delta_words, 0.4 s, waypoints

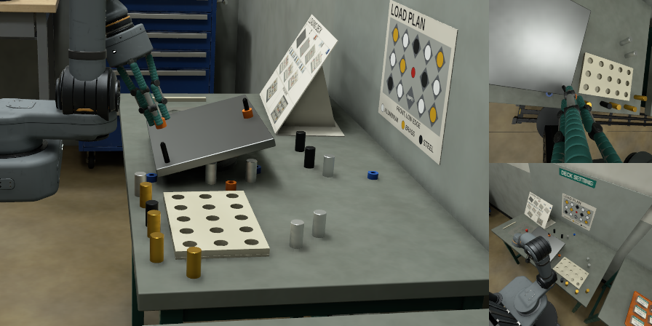R -165 503 1698, 41 91 -7, 83 -41 -38, 23. Base. Camera 1483, 2 33 94, 100 -5 0

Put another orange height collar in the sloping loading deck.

R left 2 down 24 near 3 tipaway 1 ccw 1 tipleft 2 close 9 B500500500
